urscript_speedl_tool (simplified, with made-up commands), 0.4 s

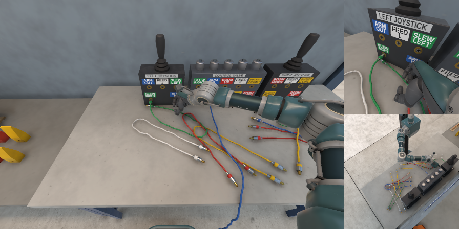R 8 476 472, -46 88 -9, -14 2 99, 13, tips 17 27 106, 17 66 108, 6 43 74, -10 40 66, -21 39 60. Base. Head 0 47. Camera 520, 0 73 68, 100 0 0

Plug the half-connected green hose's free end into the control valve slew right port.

speedl(in_tool([0.011, 0.024, 0.023, -0.59, 0.01, 1.13]), a=5)
rq_move(221)
set_thumb([0.000, 0.000, 0.000])
set_index([0.000, 0.000, 0.000])
set_middle([0.000, 0.000, 0.000])
set_ring([0.000, 0.000, 0.000])
set_little([0.000, 0.000, 0.000])
set_base([0.000, 0.000, 0.000])
set_head([0.00, 0.00])
